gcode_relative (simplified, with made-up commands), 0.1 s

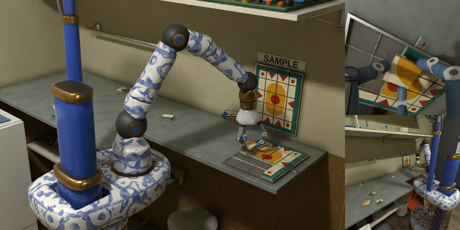R 465 -214 58, 7 -6 -100, 100 5 7, 51, tips 0 -31 146, 30 17 147, -31 17 146. Base. Camera -816 -1154 838, 63 67 -39, 73 -68 1

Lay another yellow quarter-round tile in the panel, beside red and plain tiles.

G91 G1 X-5.2 Y-22.3 Z-0.4 A-0.1 B-0.2 C0.4 S36.2
